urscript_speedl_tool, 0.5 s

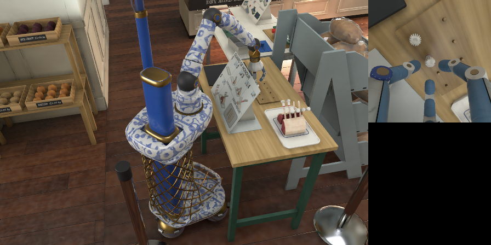R 397 1096 1603, 17 98 3, 63 -9 -77, 34, tips 0 -25 147, 22 12 146, -22 13 147. Base. Camera 1182, -3 66 75, 100 5 0

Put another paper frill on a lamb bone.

speedl(in_tool([0.000, -0.001, 0.053, 0.02, 0.00, -0.01]), a=5)
rq_move(216)
set_thumb([0.000, 0.016, 0.000])
set_index([-0.013, -0.008, 0.000])
set_middle([0.017, -0.010, 0.002])
set_base([0.000, 0.000, 0.000])
